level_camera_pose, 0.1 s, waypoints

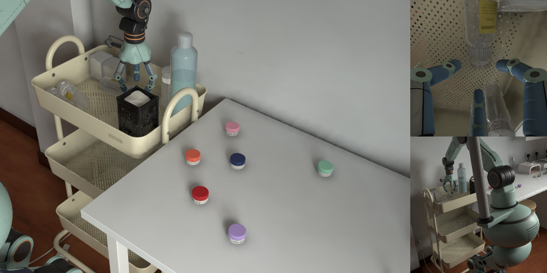R -163 792 1245, 0 100 -1, 83 0 56, 62, tips 0 -39 147, 34 20 147, -34 19 147. Base. Camera 821, 4 62 78, 100 -6 0
R459698561500600499583500556062t500500500i500500500m500500500 B500500500

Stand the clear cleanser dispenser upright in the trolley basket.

R459703562500600499583500556062 B499500500
